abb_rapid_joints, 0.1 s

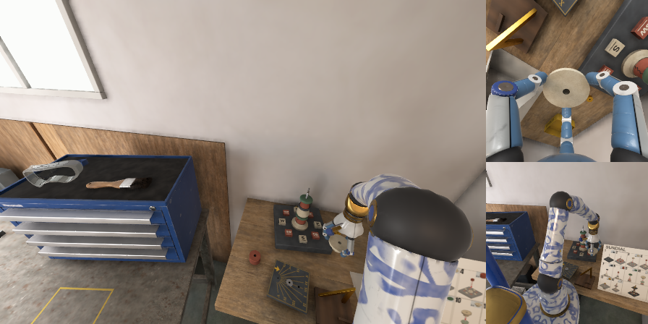R joints 2 23 -13 105 6 52 -24, 493 -99 160, 1 0 -100, 99 10 1, 68, tips 0 -43 146, 35 21 146, -37 20 146. Torso joints 575. Base. Camera 27 171 771, 82 19 -53, 23 -97 0
MoveAbsJ [2.3,23.4,-13.0,105.0,6.3,51.9,-24.1], vmax, fine, tool0;
g_MoveTo 67.9;
Set_thumb [0.0,-42.6,146.3];
Set_index [35.3,20.6,146.1];
Set_middle [-37.1,20.5,146.3];
Set_torso [575.0];
Set_base [0.0,0.0,0.0];

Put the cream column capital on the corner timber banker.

MoveAbsJ [4.1,27.8,-12.1,109.4,7.7,43.4,-26.4], vmax, fine, tool0;
g_MoveTo 53.2;
Set_thumb [0.0,-24.2,141.8];
Set_index [14.4,8.1,139.4];
Set_middle [-14.4,6.8,139.0];
Set_base [0.1,0.1,0.0];
